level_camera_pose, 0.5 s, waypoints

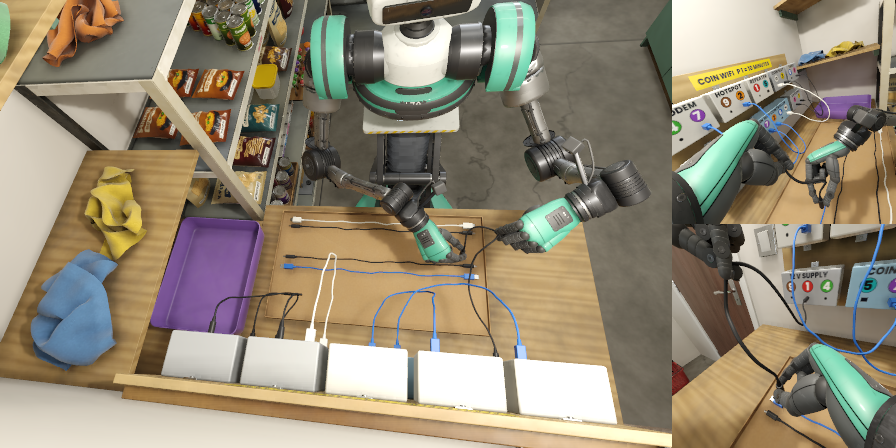R 196 880 307, 70 72 3, 9 -5 -99, 0, tips 15 37 124, 16 58 125, 7 45 63, -10 43 56, -22 41 51. L 241 717 286, -51 86 11, 72 35 60, 0, tips 6 -49 121, 18 -42 122, 6 -45 63, -10 -43 56, -22 -42 51. Base. Camera 1034, -13 90 41, 99 14 0
R549720327570572503509495401000t500500500i500500500m500500500r500500500l500500500 L560679321449586511572535560000t500500500i500500500m500500500r500500500l500500500 B500500500

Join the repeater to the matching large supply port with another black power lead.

R549720327570572503509495401001t501512496i502488496m500500501l501499501 L569690317449586511572535560000t509510502i498487503m500501502r500502505l501502501
